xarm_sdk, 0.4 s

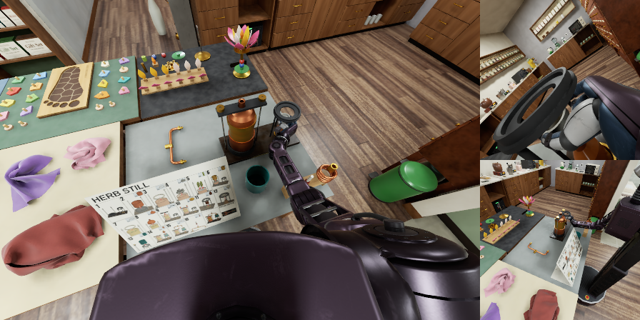R 632 -259 144, 99 9 -14, 10 -100 0, 28, tips 13 11 104, 13 66 105, 5 38 53, -8 35 47, -18 35 43. Base. Camera 116 -7 716, 47 -3 -88, -7 -100 0
arm.set_servo_cartesian([631.7, -259.1, 143.9, -179.5, -82.0, 5.0])
arm.set_gripper_position(298)
arm.move_thumb(12.5, 11.1, 104.2)
arm.move_index(13.1, 66.2, 105.4)
arm.move_middle(5.4, 37.7, 52.7)
arm.move_ring(-8.3, 35.4, 47.4)
arm.move_little(-18.3, 34.7, 43.0)
base.move(0.0, 0.0, 0.0)

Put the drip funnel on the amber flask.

arm.set_servo_cartesian([629.4, -259.5, 137.8, -182.6, -81.9, 8.0])
arm.set_gripper_position(137)
arm.move_thumb(13.4, 20.8, 103.3)
arm.move_index(13.8, 56.8, 104.4)
arm.move_ring(-8.4, 34.7, 47.9)
arm.move_little(-18.0, 34.7, 43.0)
base.move(-0.1, 0.1, 0.0)
